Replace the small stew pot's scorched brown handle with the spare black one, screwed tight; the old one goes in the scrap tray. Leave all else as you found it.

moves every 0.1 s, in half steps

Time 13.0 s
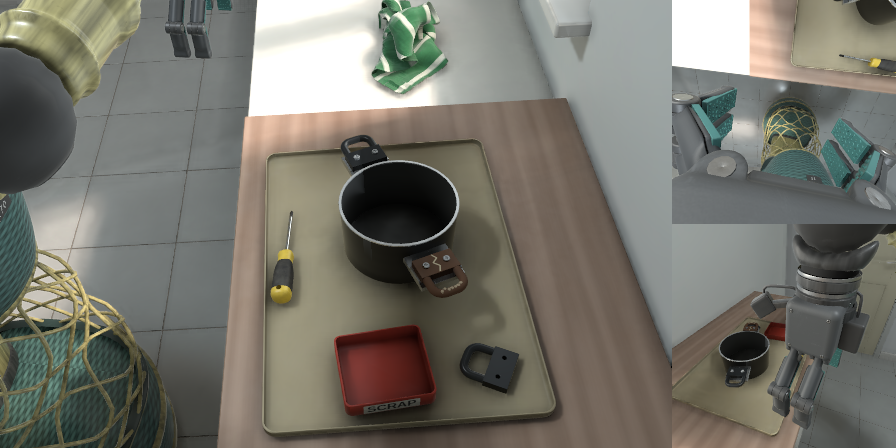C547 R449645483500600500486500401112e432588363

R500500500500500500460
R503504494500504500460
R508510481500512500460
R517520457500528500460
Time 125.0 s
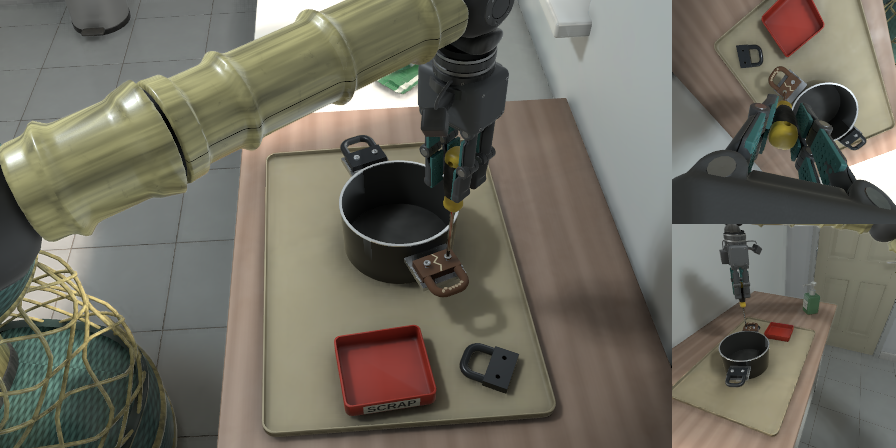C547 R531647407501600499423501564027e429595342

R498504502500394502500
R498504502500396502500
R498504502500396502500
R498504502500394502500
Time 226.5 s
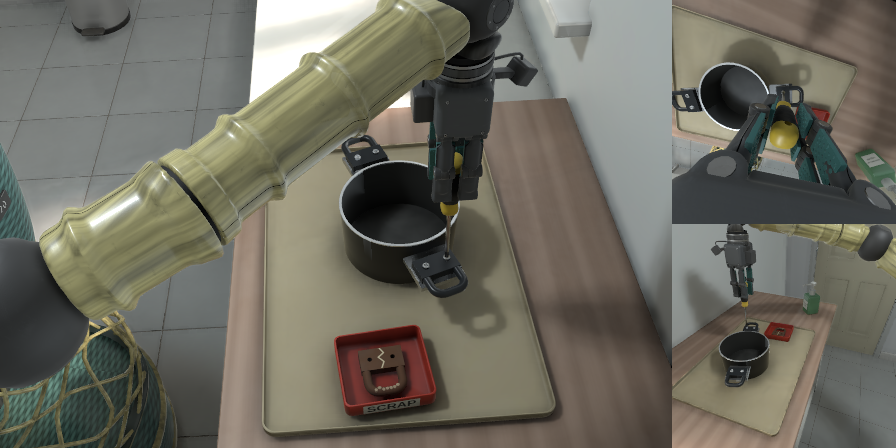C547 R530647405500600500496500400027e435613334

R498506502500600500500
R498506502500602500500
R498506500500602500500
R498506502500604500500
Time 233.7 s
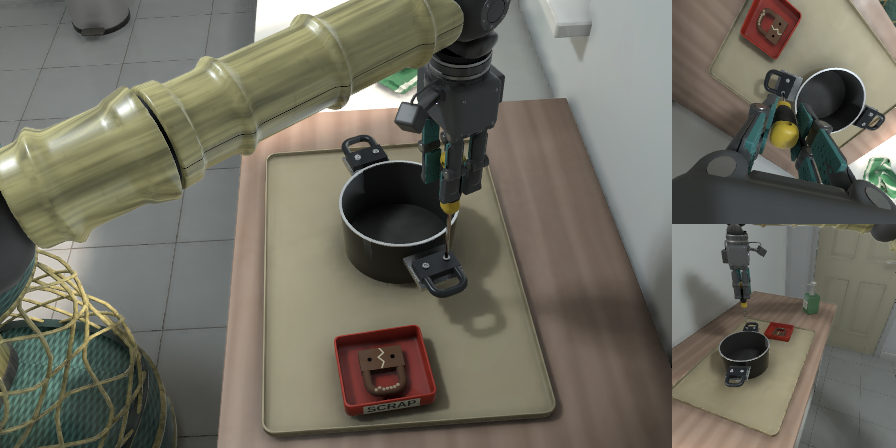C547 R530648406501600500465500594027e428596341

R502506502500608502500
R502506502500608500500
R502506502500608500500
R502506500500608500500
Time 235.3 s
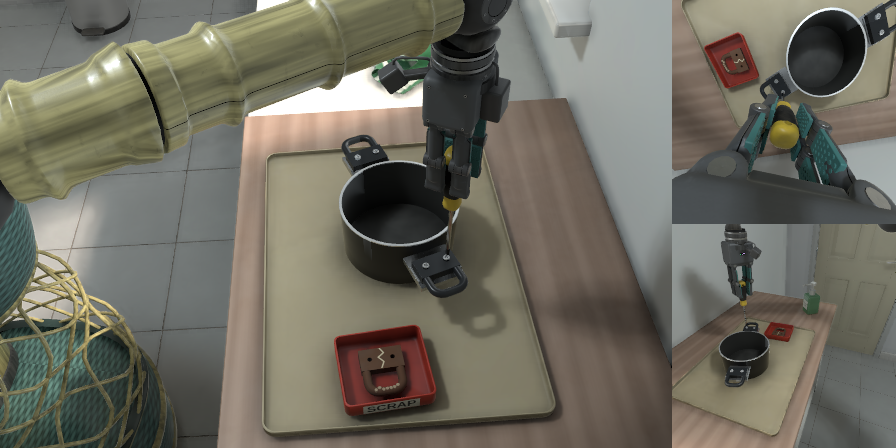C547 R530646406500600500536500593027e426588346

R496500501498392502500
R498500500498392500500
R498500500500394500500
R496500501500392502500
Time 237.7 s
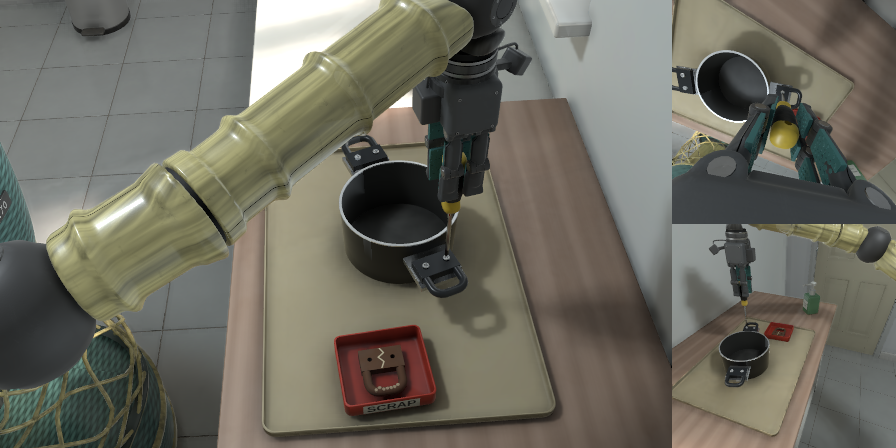C547 R530646405500600500525500403027e436614335

R498506502500508500500
R498514502500522500500
R498512500500554500500
R498504500500586500500
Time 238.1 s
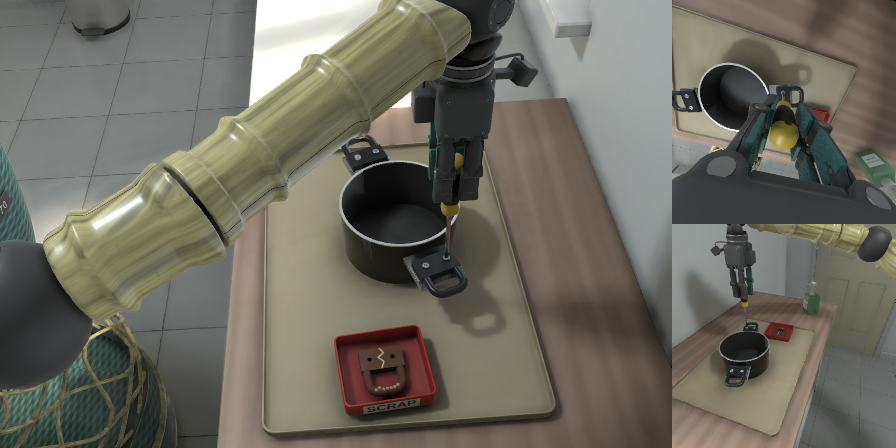C547 R530648405500600500496500400027e435613335

R498504500500600500500
R498504500500604500500
R498504500500604500500
R498504500500602500500
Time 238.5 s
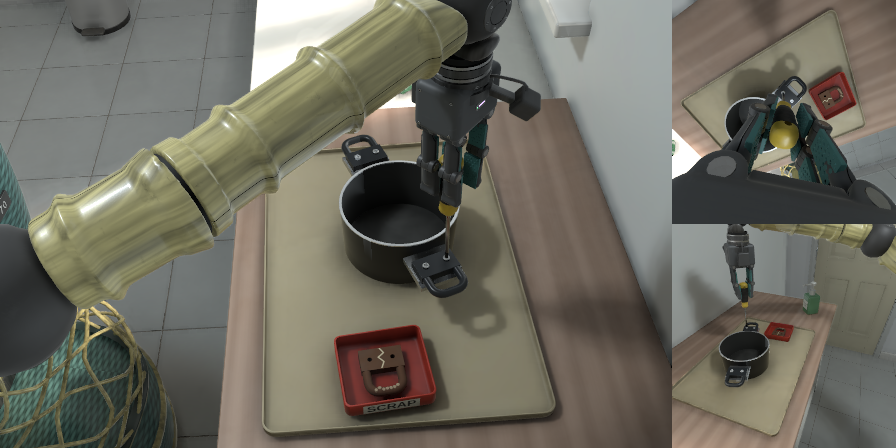C547 R529648405500600500427500431027e433609335

R498504502500602500500
R498504502500604500500
R498504502498604500500
R499504504498602502500
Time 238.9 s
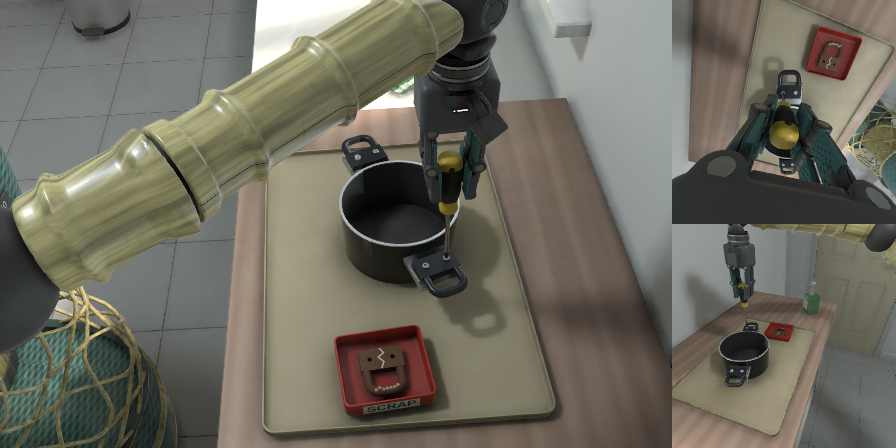C547 R529648406501600500400501501027e431604336

R499504504500604502500
R499504504500606502500
R500504502500608502500
R500504502500608502500
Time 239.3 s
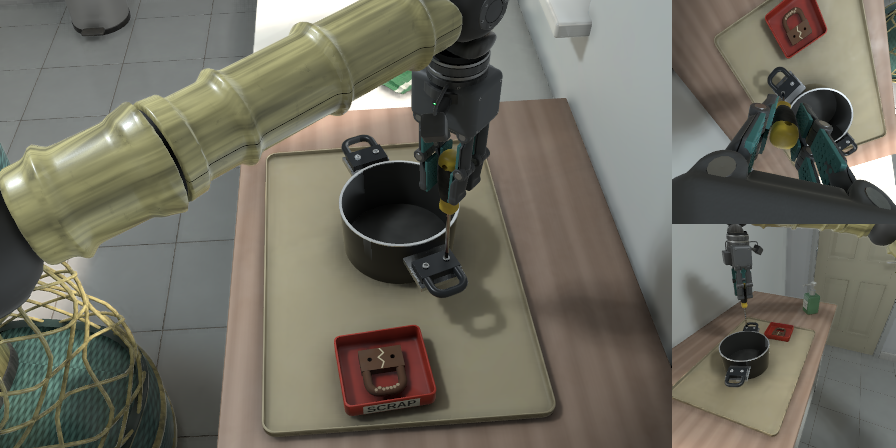C547 R529648406501600500431501573027e429599339

R500504502500608502500
R501504504500608502500
R503504504500608502500
R502504502500608500500
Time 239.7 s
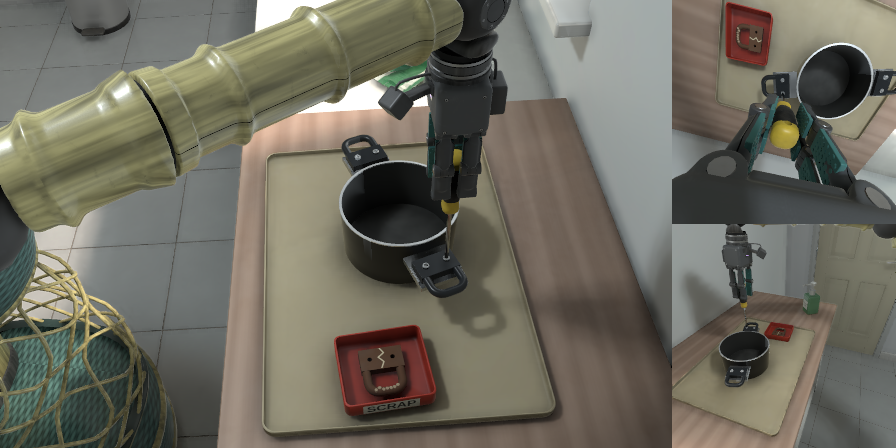C547 R530648406500600500505500600027e427593343

R502504502500608500500
R502504500500608500500
R504504499500608500500
R504504499500608500500
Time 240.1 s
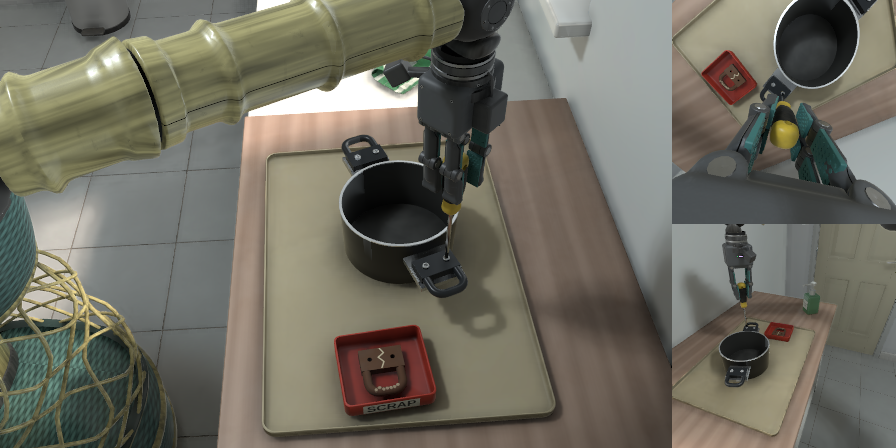C547 R530648406500600500576500565027e425587347

R502504498500610500500
R502500498500598500500
R500492498498572500500
R500488500498516500500
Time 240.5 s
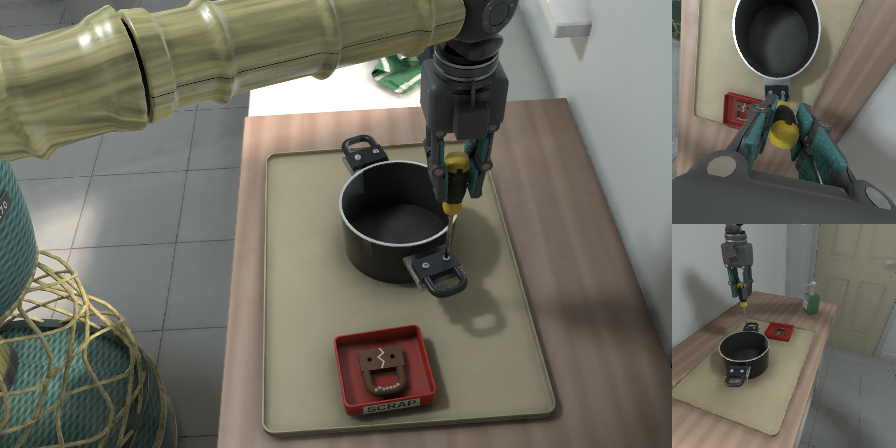C547 R531647406500600500600500510027e423581353

R498488502498446500500
R498496502500402500500
R500502502500392500500
R498500502500392500500
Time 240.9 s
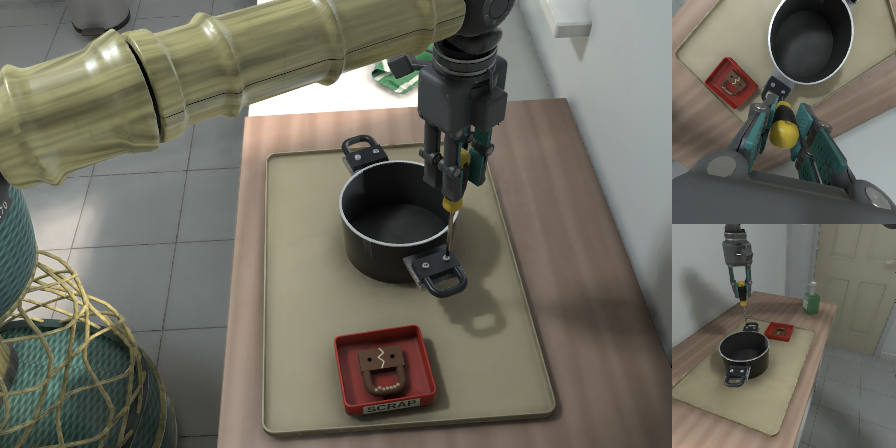C547 R530646406500600500570500571027e425586349

R497498504500392500500
R496498503500392502500
R496500501500392502500
R496500501500392500500
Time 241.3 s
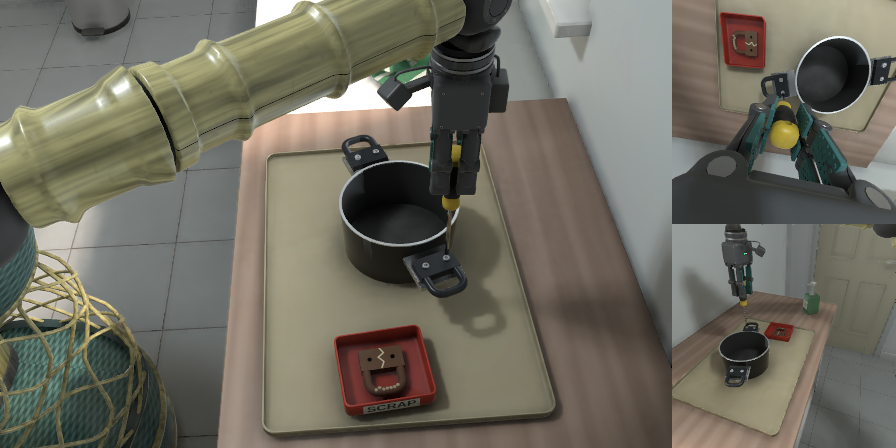C547 R530646406500600500496500600027e427592343

R496500501498392500500
R498498500498394500500
R498500500500394502500
R498500498500392502500
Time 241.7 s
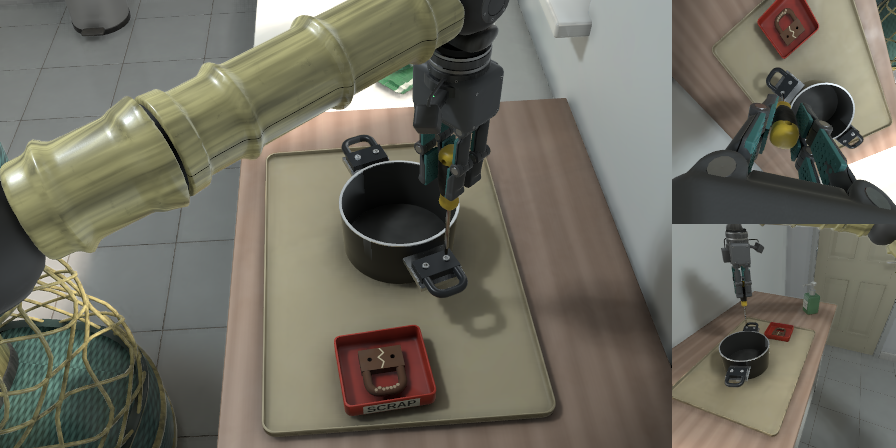C547 R529646406500600500425500566027e429598340

R500500498500392500500
R500500498500396500500
R500500498498398502500
R500500498498396500500
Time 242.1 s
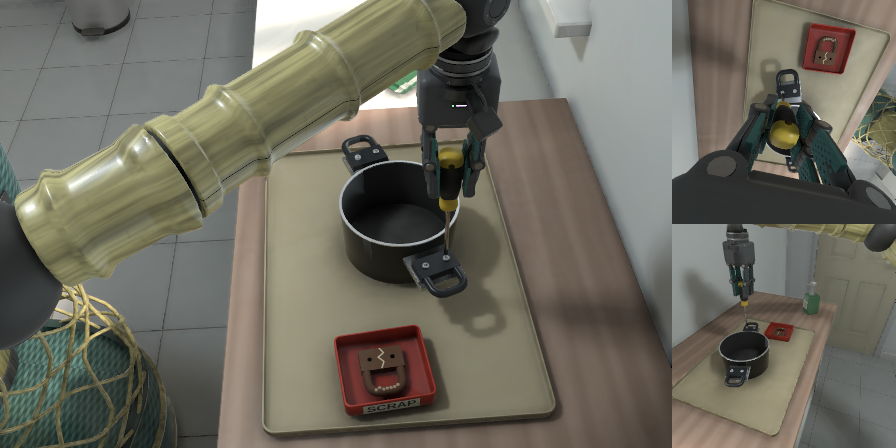C547 R529646405500600500400500493027e432604337

R500498500500396500500
R500498498500398502500
R502500498498398502500
R502502500498396500500
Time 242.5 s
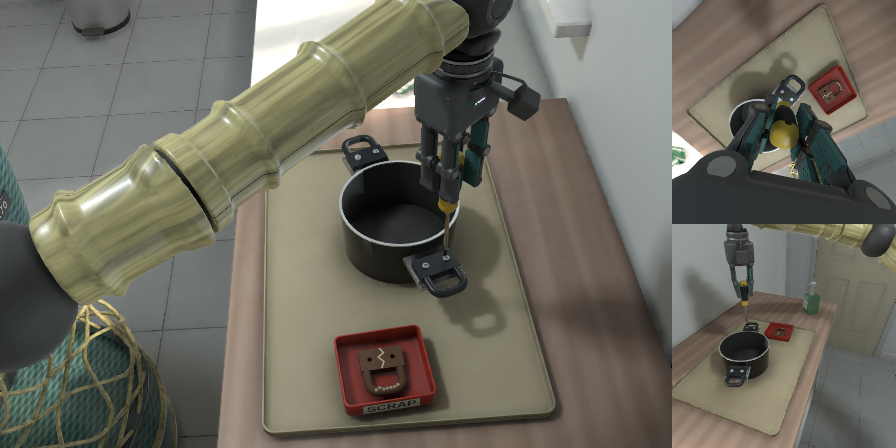C547 R529647405500600500434499425027e433609336

R502500502500396500500
R502498500500398500500
R502500502500398500500
R502500502500402500500
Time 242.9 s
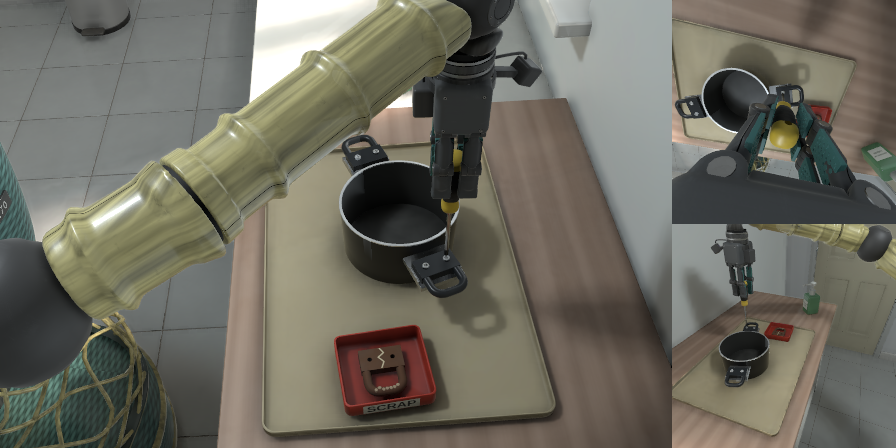C547 R530646405500600500506500400027e435613335

R502498502498436500500
R500498500498476500500
hold
hold
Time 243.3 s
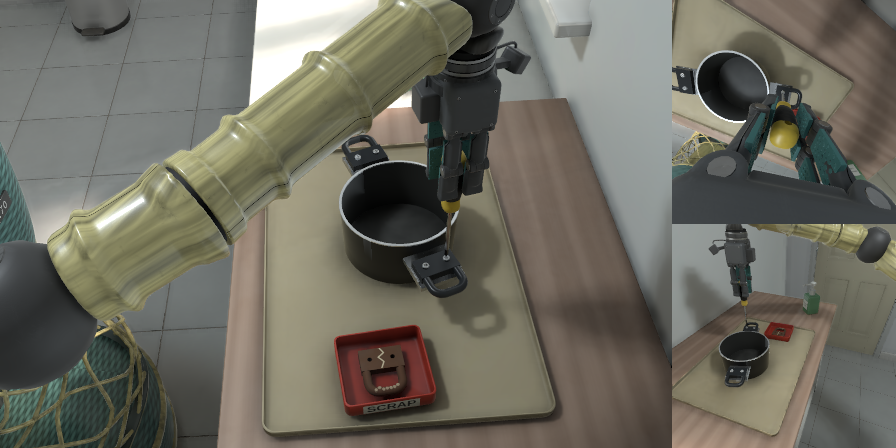C547 R530646405500600500525499403027e436614335

R500500500
hold
hold
hold
R500506502500508500500
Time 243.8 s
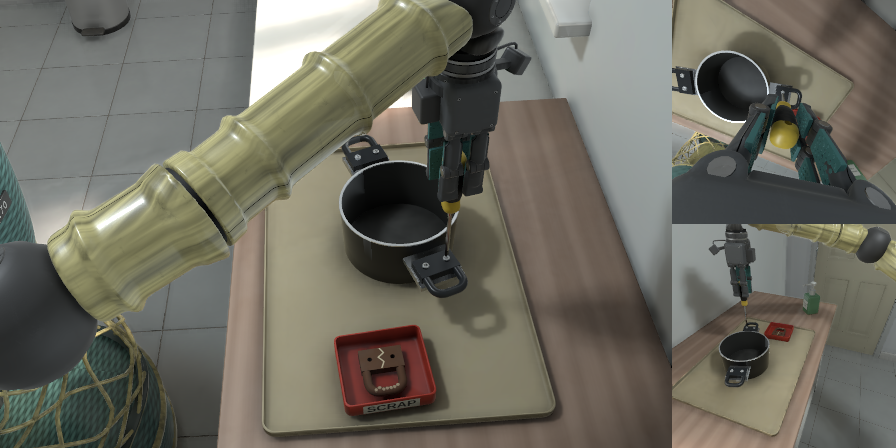C547 R530646405500600500524500403027e436614335

R498514502500522500500
R498512500502554500500
R498504498502586500500
R498504500500600500500
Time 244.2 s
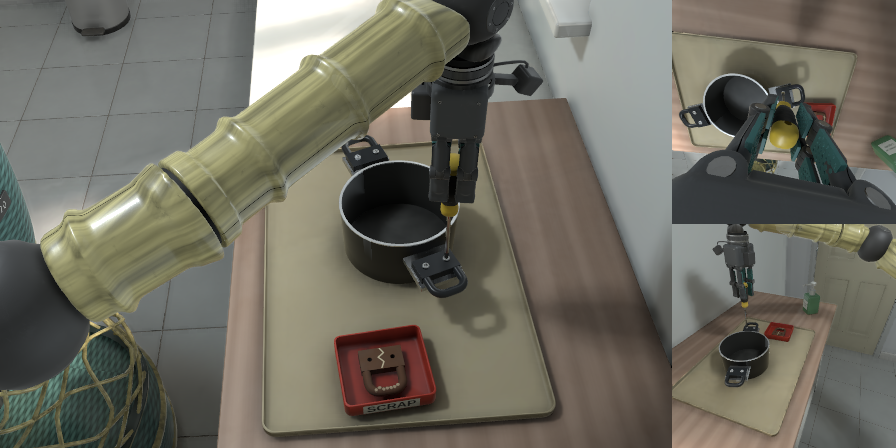C547 R530648405500600500477500403027e435613334

R498504502500602500500
R498504500500602500500
R498504500500604500500
R498504500500604500500
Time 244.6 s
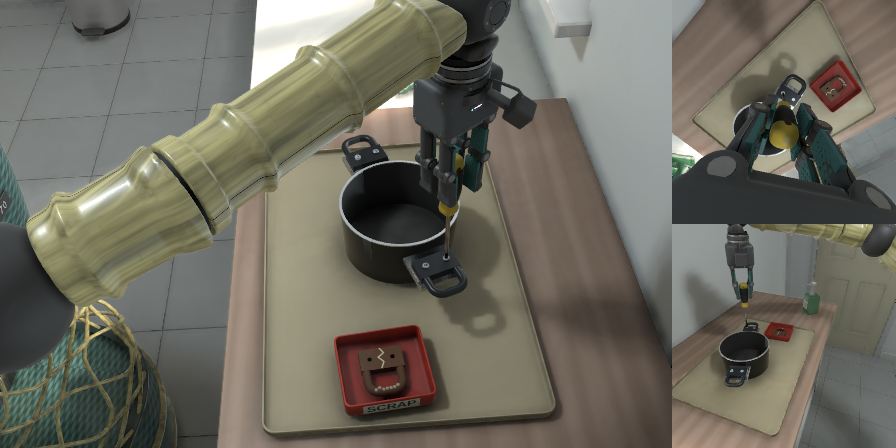C547 R529648405501600500415500447027e433609335

R498504502500604500500
R498504502500602500500
R498504502500602502500
R499504504500604502500
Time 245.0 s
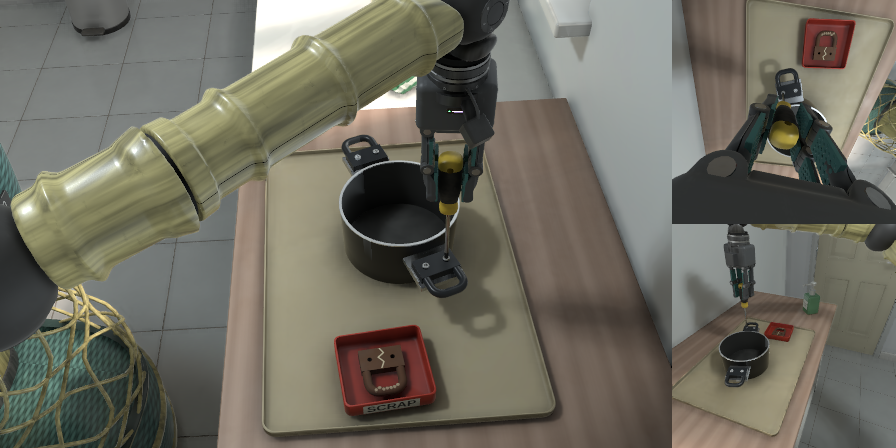C547 R529648405501600501402501521027e431604336

R499504504500606502500
R499504504500606502500
R501504504500606502500
R500504502500608502500
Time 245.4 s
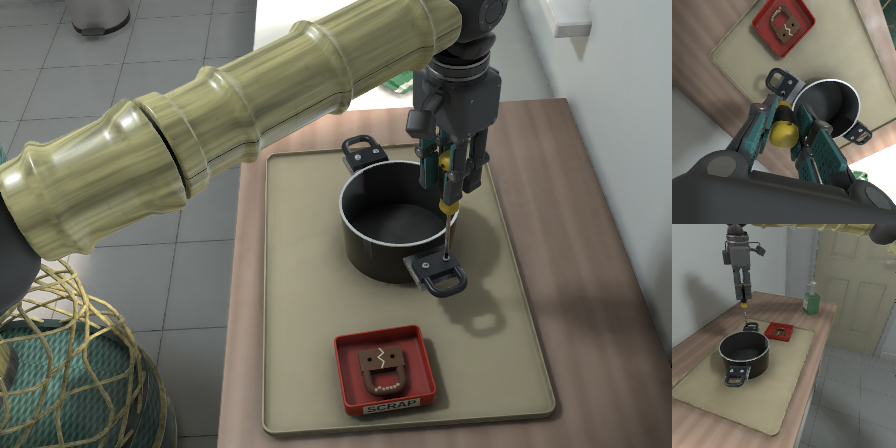C547 R529648406501600500447501585027e429598339

R500504502500608502500
R500504502500608502500
R503504504500608502500
R502504502500608500500
